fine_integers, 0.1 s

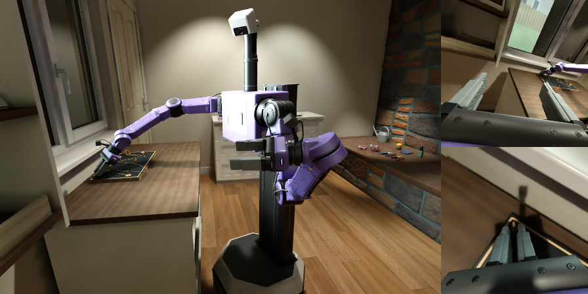R 763 -310 50, 66 4 -75, 34 -91 25, 15. L 360 460 291, 81 -59 -7, -57 -81 15, 94. Base. Camera 626 975 473, -38 -89 -27, -92 40 -4
76293,-31030,4986,27688,6285,10571,1466,36050,46022,29090,19262,-4663,17089,9400,0,0,0

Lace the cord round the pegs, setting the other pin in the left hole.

76005,-27582,5191,26580,8715,9794,48,36047,46042,29081,19260,-4664,17089,9400,1,0,0
